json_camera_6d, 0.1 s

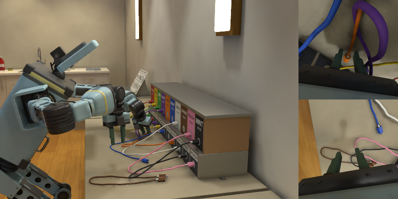R -137 183 1309, 6 99 12, 85 -11 52, 38. L -17 203 1826, 27 77 58, -86 -9 51, 30. Base. Camera 557, -1 -98 -19
{"right": {"position": [-0.137, 0.183, 1.309], "rotation": [-0.525, -0.075, 0.848, 0.849, -0.113, 0.516], "gripper": 0.038}, "left": {"position": [-0.017, 0.203, 1.826], "rotation": [-0.446, 0.632, -0.634, -0.855, -0.091, 0.511], "gripper": 0.030}, "base": [0.000, 0.000, 0.000]}

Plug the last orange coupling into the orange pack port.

{"right": {"position": [-0.137, 0.183, 1.309], "rotation": [-0.525, -0.075, 0.848, 0.849, -0.113, 0.516], "gripper": 0.038}, "left": {"position": [-0.008, 0.201, 1.840], "rotation": [-0.444, 0.632, -0.635, -0.856, -0.089, 0.510], "gripper": 0.030}, "base": [0.000, 0.000, 0.000]}
